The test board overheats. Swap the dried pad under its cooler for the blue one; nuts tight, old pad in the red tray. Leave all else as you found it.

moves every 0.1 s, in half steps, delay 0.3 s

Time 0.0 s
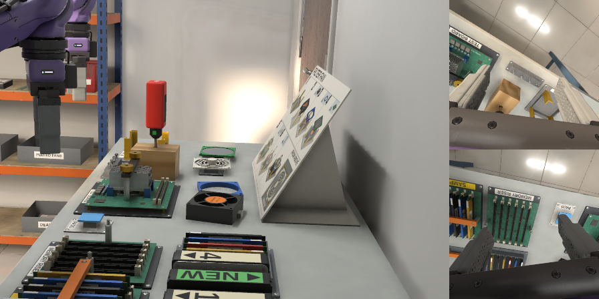C515 R434563481500600500464500593094e385540421 L418562592500600500464500593094e338481594

hold
R491496514500496500500 L488504511500508500500
R475492535500490500500e510490510 L471510528500520500500
R455486563500482500500e517482515 L446518551500538500500
R438480586500474500500 L426524570500556500500
R427478600500468500500 L412528584500568500500
R422476610500464500500 L406528590500576500500
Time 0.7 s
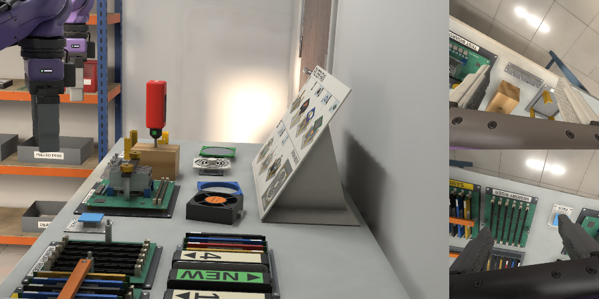C515 R431562485500600500460500591094e387539422 L415563595500600500472500596094e336479597

R421476611500462500500 L403530590500578500500
R421476611500462500500 L403532590500578500500
R420476610500462500500 L403532590501578501500
R418476611501462501500 L403532590501578501500
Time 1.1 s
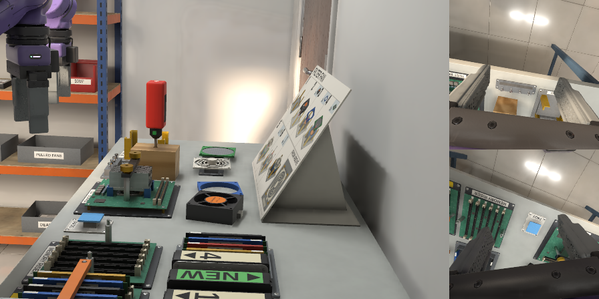C515 R420558502500600500443500582094e393537429 L400568609501600500511500599094e324476610

R418478611501462501500 L404532588501578501500e414520596
R419476613501462501500 L407532588500578500500e410530594
R419476613500462500500 L416530580499572501500e417534581
R419476613500462500500 L430526566501560501500e429534562
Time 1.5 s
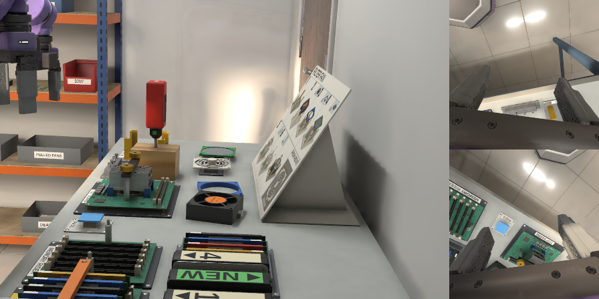C515 R407555519500600500427500569094e401535444 L385573624501600500552500586094e311477625

R421476611500462500500 L452516543501540501500e451526538
R420476610501462501500 L474508522501522501500e474514519
R421476608501462501500
R421478611501464501500
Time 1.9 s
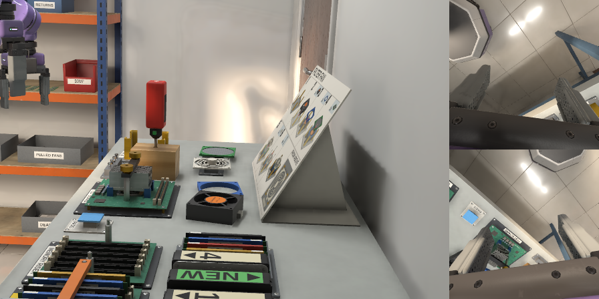C515 R394551538500600499414501552094e406531463 L373577635501600500578500562094e299483637

R422478610503464500500
R425478607503464500500
R433480595503466500500
R443482579501470501500
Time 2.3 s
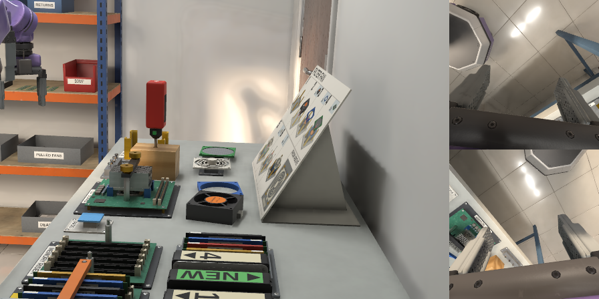C515 R381547555500600499406500533094e405527483 L372578636500600500581500559094e297483637

R459488556500480500500
R478492532
L500500500
hold
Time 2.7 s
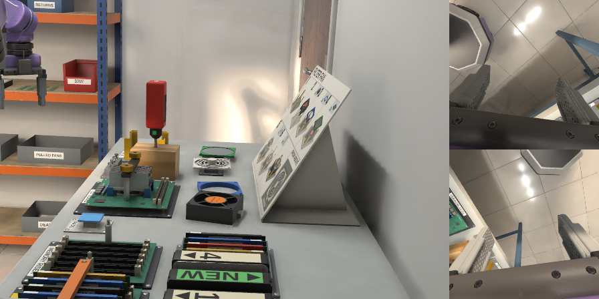C515 R371544569500600499401500517094e400523498 L372578636500600500581500559094e297483637

R500500500503500500500
R500500500
hold
B500500502
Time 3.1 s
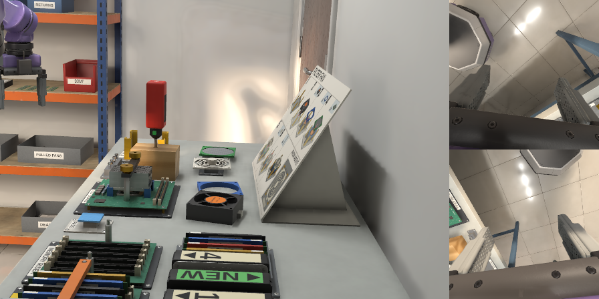C515 R370544571500600499401500515094e399523500 L372578636500600500581500559094e297483637

B500500512
B500500529
R499500501 L497500500 B500500548
L494500503 B500500560
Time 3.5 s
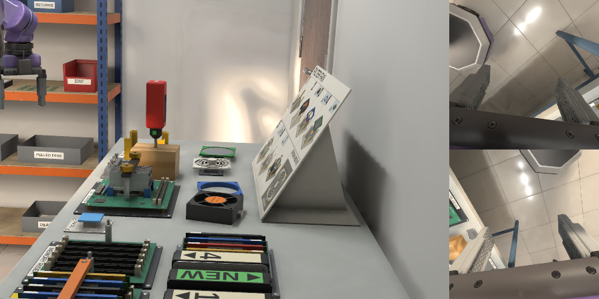C515 R370544571500600500401500514094e399523501 L371578637500600500580500560094e296483637

R496500504 B500500563
B500500557
B500500544
B500500526
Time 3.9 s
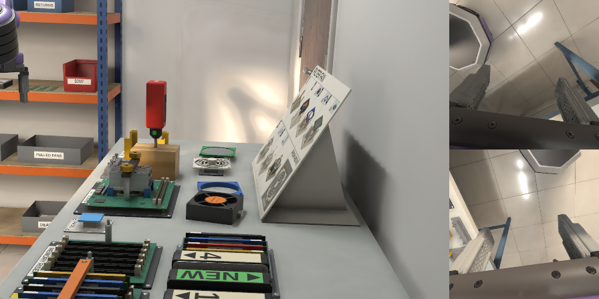C515 R361544583500600500400500499094e401523517 L352578648500600500570500572094e278483636

L504500499 B502500508
R504500496 L504500499 B510500499
B521500498
R507502502 L507502502 B533500499
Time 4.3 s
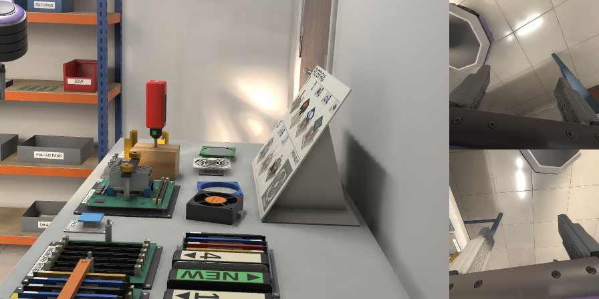C515 R355544589500600500401500490094e401523527 L340578652500600500563500577094e268483634

B543500499
B552500499
B559500500
B565500500
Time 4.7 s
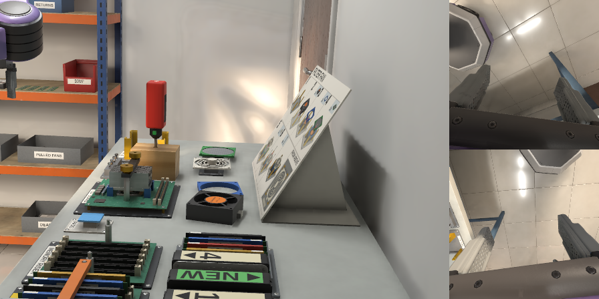C515 R365544595500600500400500490094e411523533 L351577659500600500564500577094e279483642

B569500500
B571500500
R501500501 B571500500
B569500500
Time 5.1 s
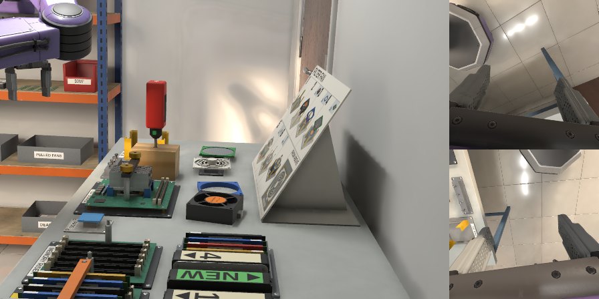C515 R387544610500600500400500490094e433523548 L372577674500600500564500577094e300483657

B565500500
B559500499
B551500499
B543500500
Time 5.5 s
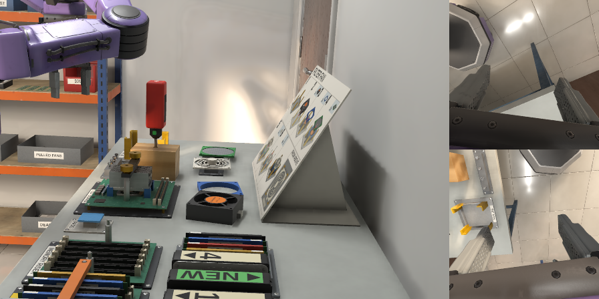C515 R410544627500600500400500490094e456523565 L396578691500600500564500577094e323483673

B533500500
B522500500
B510500500
B502500496
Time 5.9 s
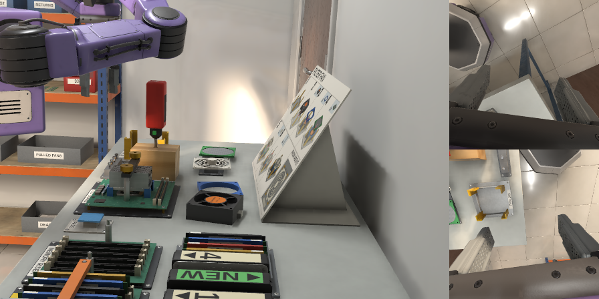C515 R426544638500600500400500490094e471523576 L411578702500600500564500577094e339483684

B499500488
B500500476
B500500464
L506502500 B500500454
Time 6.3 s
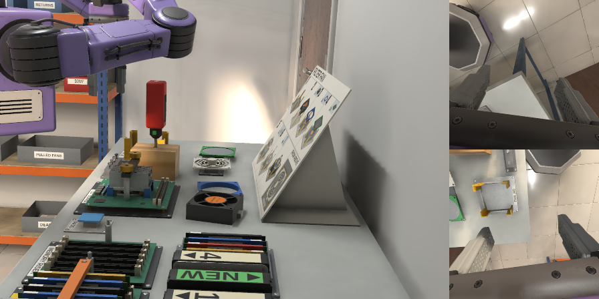C515 R428544638500600500400500492094e473523576 L414578702500600500565500576094e342483686

R504500499 L504500499 B500500445
B500500437
L500498497 B500500430
R500500497 B500500424
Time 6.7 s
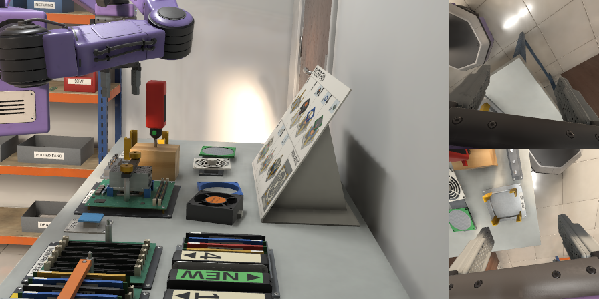C515 R436544630500600500400500504094e472523563 L430578695500600500573500568094e356483688

L503500497 B500500420
B500500417
R500500497 B500500416
B500500416
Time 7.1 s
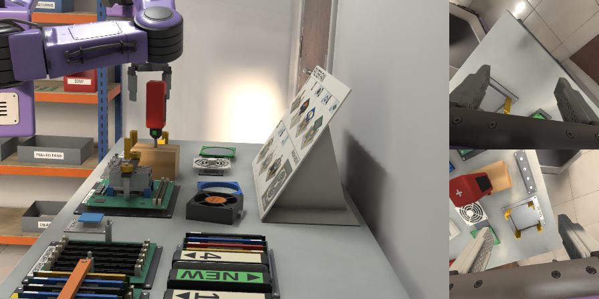C515 R446544614500600500403500525094e468523540 L455578679500600500586500551094e381483687

B500500417
B500500421
B500500426
B500500432
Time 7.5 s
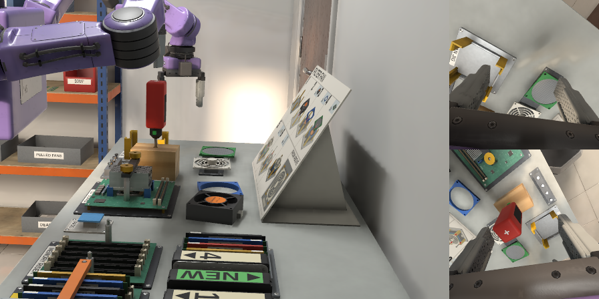C515 R454544593500600500412500547094e457523517 L477578654500600500596500529094e408483680

L499500501 B500500439
B500500448
L500500503 B500500458
R500500503 B500500468
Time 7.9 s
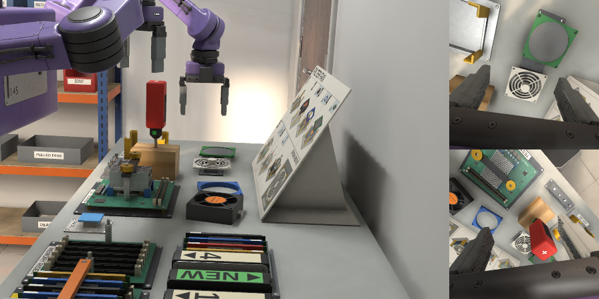C515 R456544575500600500423500564094e444523500 L491578630500600500600500509094e428483670

L498500504 B500500479
B500500490
R498500504
hold
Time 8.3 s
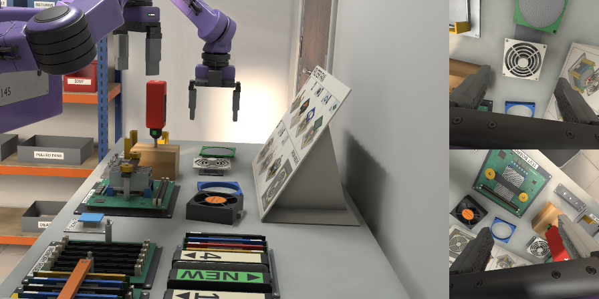C515 R456544566500600500430500571094e436523492 L496578618500600500600500499094e437483663

L499500501
hold
hold
R500524500
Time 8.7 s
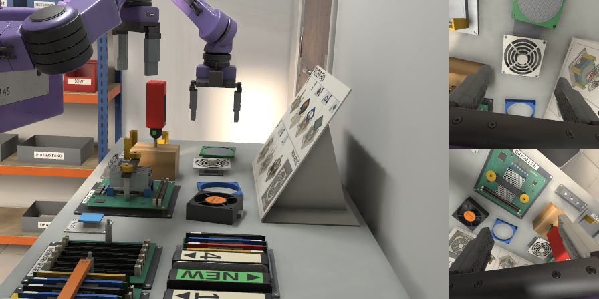C515 R456544567500600500430500571094e436523492 L496578618500600500600500499094e438483663

R500550500500498500500
R500584500
R499606499500496500460
R499620499500496500460
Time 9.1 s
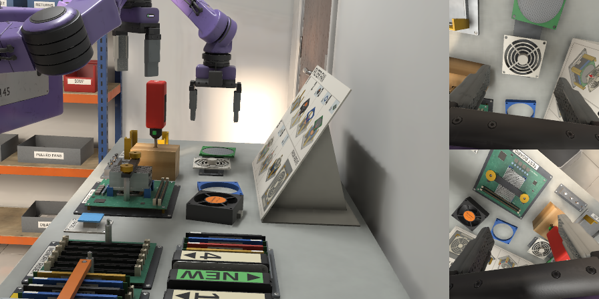C515 R456547567500600500430500571094e436525492 L496578618500600500600500499094e437483663

R497626500500494500460
R499628501500494500481
R499626501
R500612500500496500500
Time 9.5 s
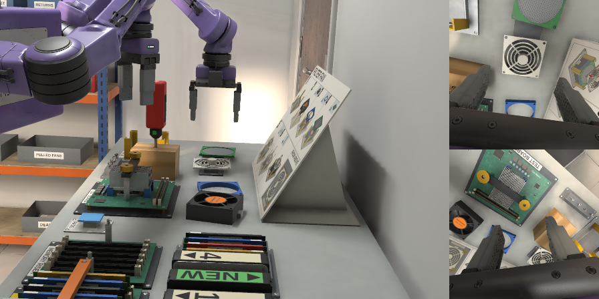C515 R456565566500600500428500570052e436538490 L496578618500600500600500499094e437483663

R499592499
R499568499
R499548499
R499528501
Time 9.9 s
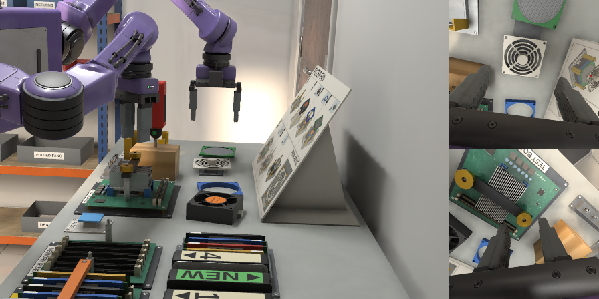C515 R456583567500600500426500568042e434551489 L496578618500600500600500499094e437483663

hold
R500504500
hold
R500498500500500500473
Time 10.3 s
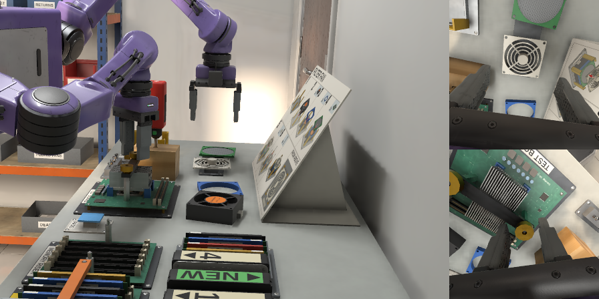C515 R455590567500600500426500568042e433555488 L496578618500600500600500499094e437483663

hold
hold
R500500500
hold
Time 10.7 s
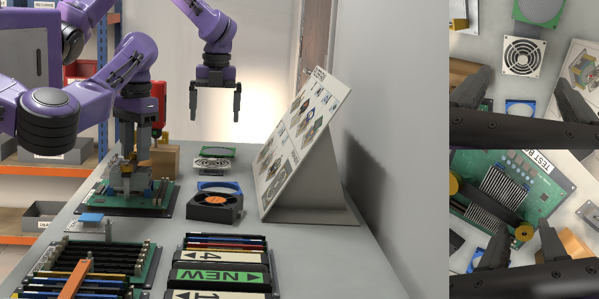C515 R455590567500600500426500568025e433555488 L496578618500600500600500499094e438483663

hold
R500500500500498500500
R500500500500490500500
R500500500500450500500
R500500500500406500500
R500500500500370500500
R500500500500354500500
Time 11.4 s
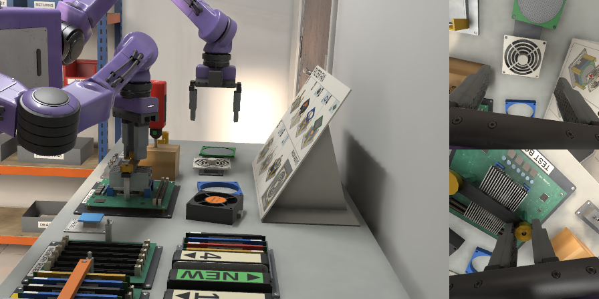C515 R455590567500600500422500563024e433554488 L496578618500600500600500499094e438483663

R500500500500350500500
R500500500500350500500
R500500500500350500500
R500500500500350500500
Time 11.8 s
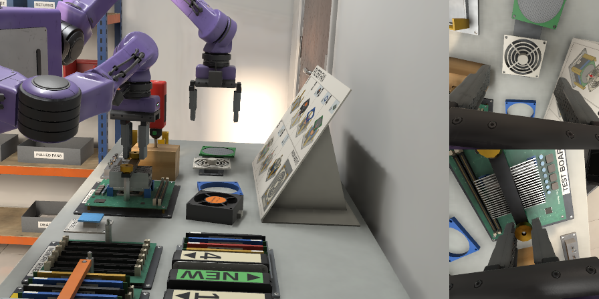C515 R455590567500600500400500493024e434548487 L496578618500600500600500499094e438483663

R500500500500348500500
R500500500500348500500
R500500500501348499500
R500500500501350499500
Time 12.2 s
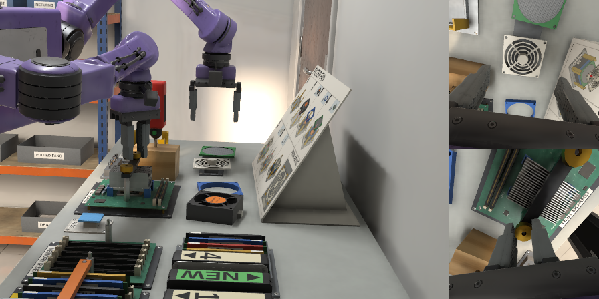C515 R455589567500600500438500422024e435540485 L496578618500600500600500499094e438483663

R500500500501350499500
R500500500501350499500
R500500500501348499500
R500500500500356500500
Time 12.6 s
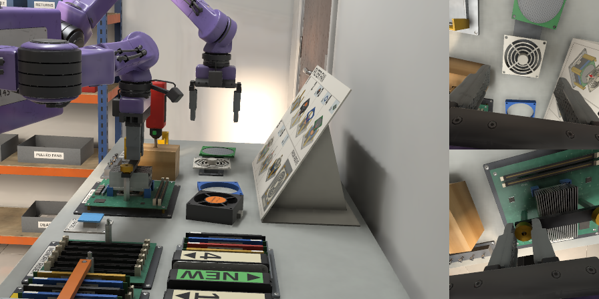C515 R455589567500600500516500401024e435533485 L496578618500600500600500499094e438483663

R500500500500394500500
hold
hold
hold
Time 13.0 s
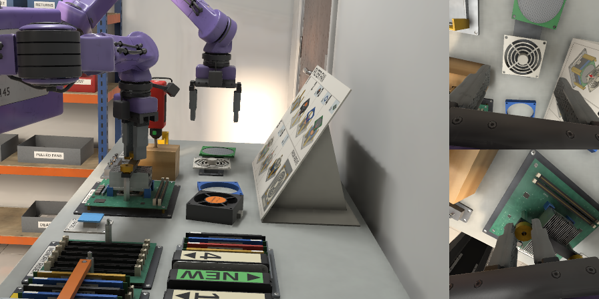C515 R455589567500600500581500441024e435527485 L496578618500600500600500499094e438483663

hold
hold
R500500500500524500511e501512501
R500500500500550500500
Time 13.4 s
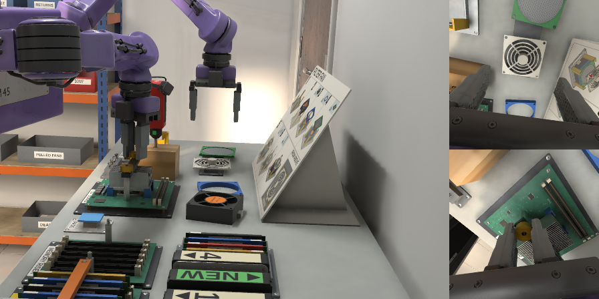C515 R455589566500600500586500450024e435526486 L496578618500600500600500499094e437483663

R500500500500590500500
R500500500500620500500
R500500500500640500500
R500500500500648500500
R500498500500650500500e500540500
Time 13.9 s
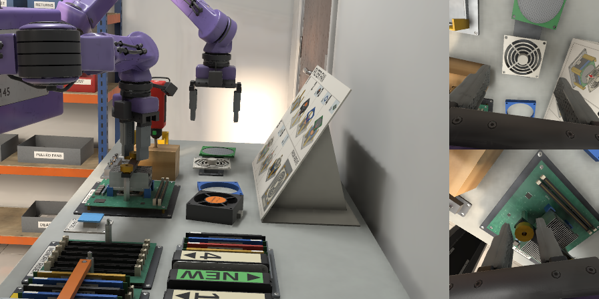C515 R455589567500600500568500426035e435530485 L496578618500600500600500499094e437483663

R500500500500650500500
R500500500500650500500
R500500500500650500500
R500500500499652501500
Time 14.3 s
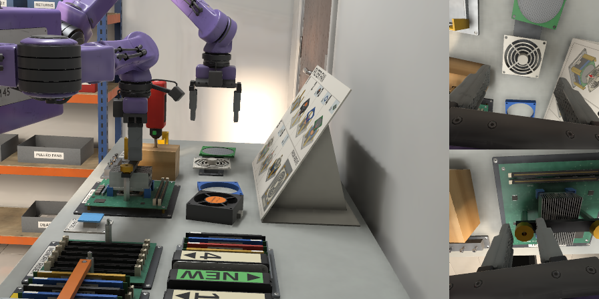C515 R455589567500600500493500400035e435536485 L496578618500600500600500499094e437484663

R500500500499652501500
R500500500500652500500e496550510
R500500500500650500500
R500500500500650500500
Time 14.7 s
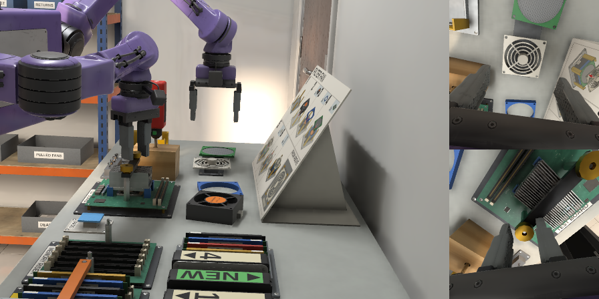C515 R455589567500600500422500438035e435542485 L496578618500600500600500499094e437484663

R499500499500644500500
R500500500500604500500
R500500500500556500480
R500500500500498500500
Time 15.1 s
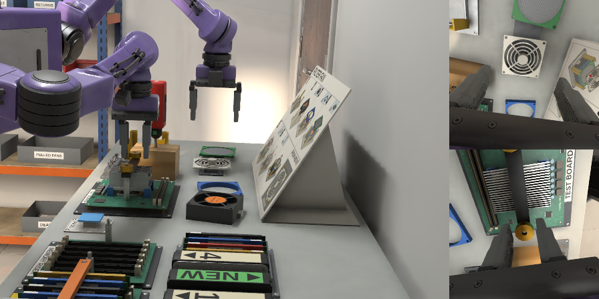C515 R456589567500600500401500516035e434550487 L496578618500600500600500499094e437483663

R500500500500456500500
R500500500500412500500
R500500500500382500500
R500500500500360500500
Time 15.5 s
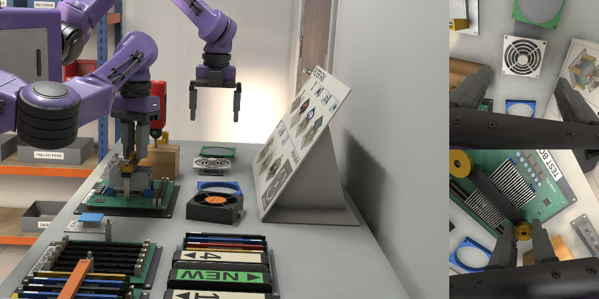C515 R455589567500600500411500545024e433552487 L496578618500600500600500499094e437483663

R500500500499352499500
R500500500499350499500
R500500500499350499500
R500500500499350499500
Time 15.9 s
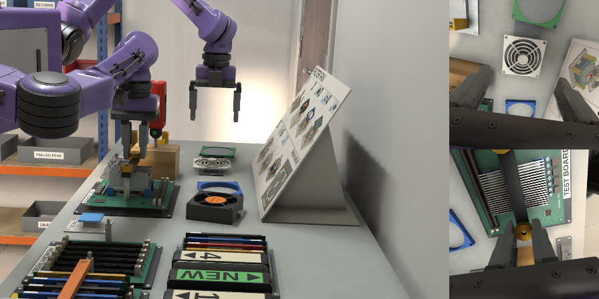C515 R455589567500600501401500483024e434545486 L496578618500600500600500499094e437483663

R500500500500348500500
R500500500500348500500
R500500500500348500500
R500500500500350500500
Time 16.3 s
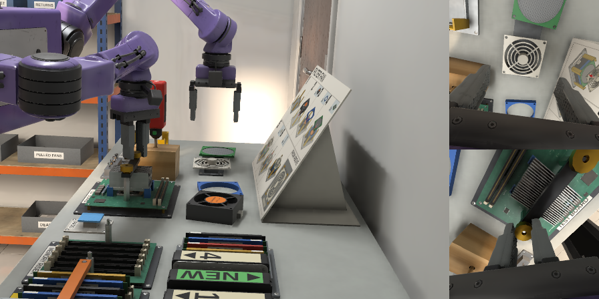C515 R455589567500600500446500416024e435537485 L496578618500600500600500499094e437483663

R500500500501350499500
R500500500501350499500e499468501
R501500501501356499500
R501500501500394500500
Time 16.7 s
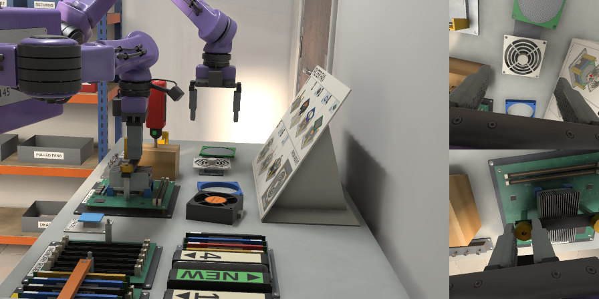C515 R455589567500600500527500404024e435531485 L496578618500600500600500499094e437483663

hold
hold
hold
R501500501500498500500
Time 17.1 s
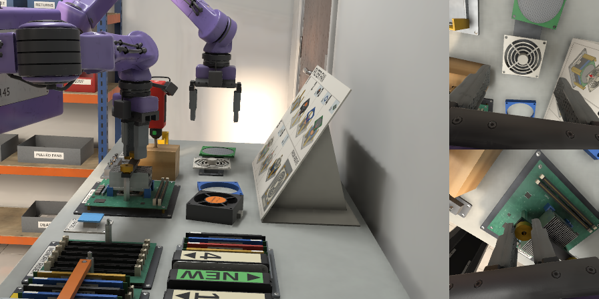C515 R455589566500600500584500445024e435527486 L496578618500600500600500499094e437483663

hold
hold
hold
R501500501500526500511
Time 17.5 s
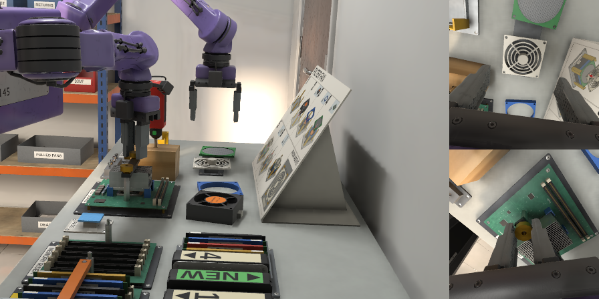C515 R455589566500600500587500450024e435526486 L496578618500600500600500499094e437483663

R501500501500552500500
R500500500500592500500
R499500499500620500500
R499500499500640500500e502542496
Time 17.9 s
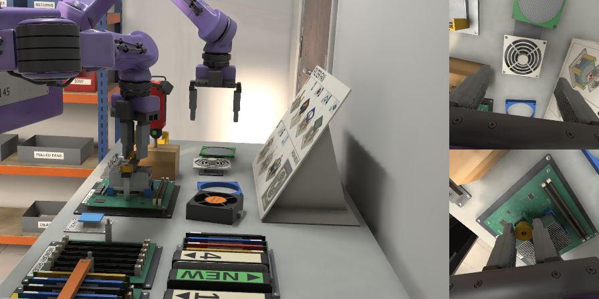C515 R455589567500600500584500446035e435527486 L496578618500600500600500499094e437483663

R499500499500648500500
R500500500500650500500
R500502500500650500500
R500502500500650500500
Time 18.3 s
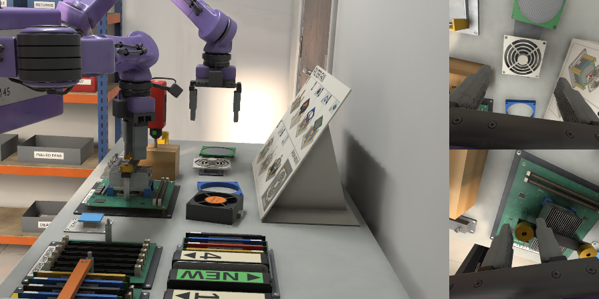C515 R455589567500600500535500406035e435532485 L496578618500600500600500499094e438483663

R500500500500652500500
R500500500500652500500
R500500500500652500500
R500500500500650500500
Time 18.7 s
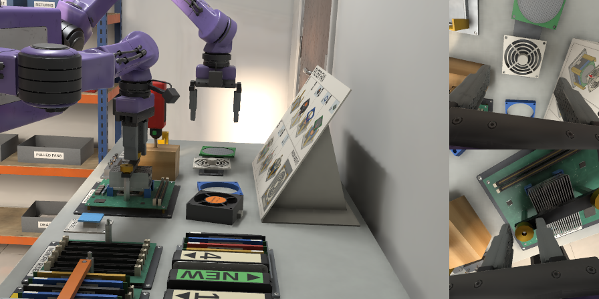C515 R455589567500600500454500411035e435539485 L496578618500600500600500499094e438483663

R500500500499650501500
R500500500499650501500
R500500500500644500500
R500500500500606500500
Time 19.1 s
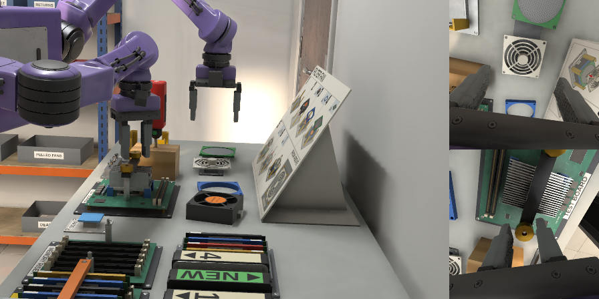C515 R456589567500600501403500475035e434546486 L496578618500600500600500499094e438483663

R500500500500556500480
R499500499500500500500
R500500500500454500500
R500500500500412500500
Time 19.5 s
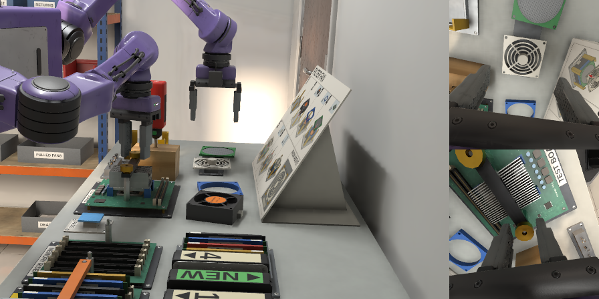C515 R455589567500600500411500545035e433551487 L496578618500600500600500499094e438483663

R500500500500380500500
R500500500500360500500
R500500500500352500500
R500500500499350499500
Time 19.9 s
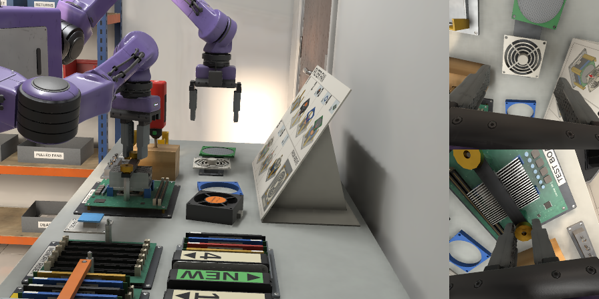C515 R455589567500600500402500522024e434548487 L496578618500600500600500499094e438483663

R500500500500350497500
R500500500500350497500
R500500500501350499500e502460496
R500500500500348500500
